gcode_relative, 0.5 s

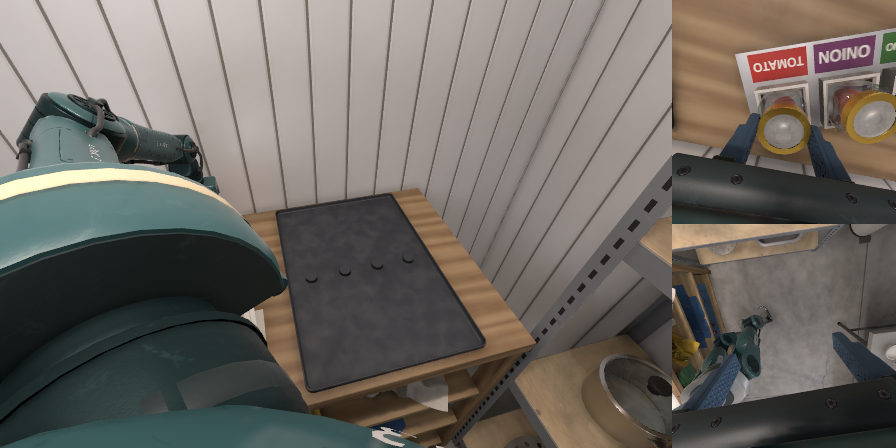R 113 -427 437, 0 0 -100, -34 -94 0, 110. L 217 750 90, 0 0 -100, -90 43 0, 56. Base. Head 50 42. Camera 83 64 634, 48 57 -67, 77 -64 0

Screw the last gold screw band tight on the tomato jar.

T2 G91 G1 X0.2 Y-0.2 Z-0.3 A-0.1 B-0.1 C0.4 S69.1
